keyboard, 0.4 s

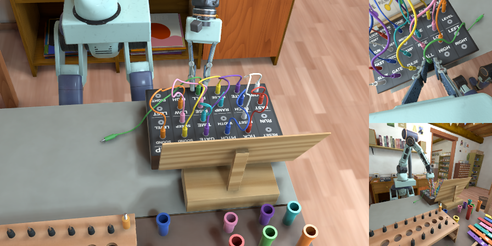R 81 844 870, -3 85 -53, -100 0 5, 20. Base. Camera 933, 4 76 65, 100 -5 0

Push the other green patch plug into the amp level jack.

> r5 w2
